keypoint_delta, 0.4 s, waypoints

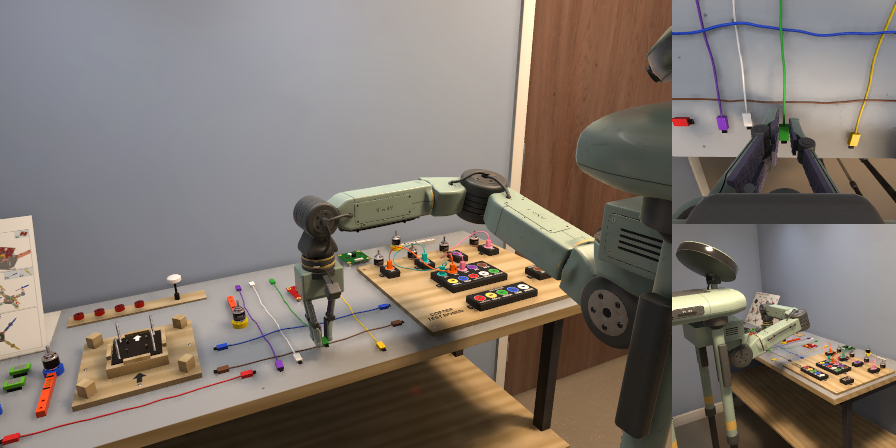R -51 494 806, -1 100 0, 93 1 38, 13. Base. Camera 539, -1 31 95, 100 5 0

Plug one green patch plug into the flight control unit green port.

R507390517464491522456499516 B500500500
